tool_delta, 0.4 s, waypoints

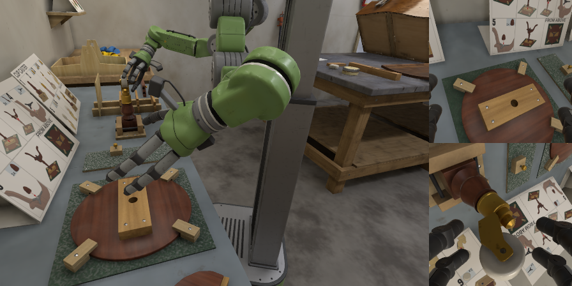R -341 280 1016, -35 64 -68, 26 -64 -73, 75, tips 18 -46 147, 18 45 147, -18 43 147, -18 -44 147. L -126 232 389, -77 58 25, 15 -21 97, 126, tips 18 74 147, 18 -74 147, -18 -74 147, -18 74 147. Base. Camera 484, 2 48 88, 100 -4 0

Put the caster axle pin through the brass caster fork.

R499502491500500500497t500503500i500497500m500499500r500501500 L500500500 B500500500
